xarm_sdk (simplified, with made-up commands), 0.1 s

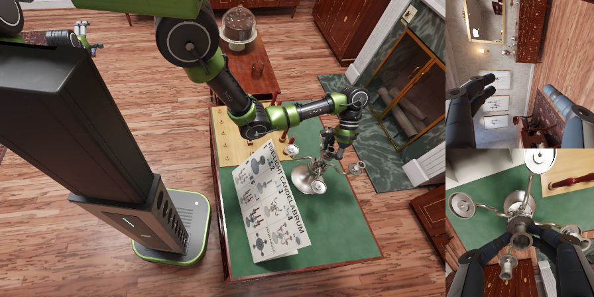R 177 -730 1054, 1 0 -100, 99 14 1, 23, tips 0 -20 144, 12 20 146, -12 21 146. L 502 325 1232, 95 24 -18, -17 -4 -98, 80, tips 0 49 146, 12 -48 147, -12 -48 147. Base. Camera -347 -345 1817, 53 5 -85, 12 -99 2
right.set_servo_cartesian([176.8, -730.0, 1054.0, 179.6, 0.2, 98.1])
right.set_gripper_position(156)
right.move_thumb(0.0, -19.8, 143.7)
right.move_index(11.5, 20.3, 145.7)
right.move_middle(-11.5, 20.6, 145.6)
left.set_servo_cartesian([501.7, 324.5, 1232.4, -100.3, 0.3, -75.9])
left.set_gripper_position(538)
left.move_thumb(0.0, 49.0, 146.0)
left.move_index(11.5, -47.9, 146.9)
left.move_middle(-11.5, -47.9, 146.9)
base.move(0.0, 0.0, 0.0)

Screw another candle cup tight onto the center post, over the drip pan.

right.set_servo_cartesian([177.4, -729.6, 1054.0, 179.6, 0.1, 129.1])
right.set_gripper_position(143)
right.move_thumb(0.0, -18.8, 143.4)
right.move_index(11.5, 19.6, 145.3)
right.move_middle(-11.5, 20.0, 145.3)
left.set_servo_cartesian([501.5, 325.3, 1232.3, -100.3, 0.2, -75.8])
left.set_gripper_position(539)
left.move_thumb(0.0, 49.2, 146.0)
left.move_index(11.5, -47.9, 146.5)
left.move_middle(-11.5, -47.9, 146.5)
base.move(-0.2, 0.0, 0.0)
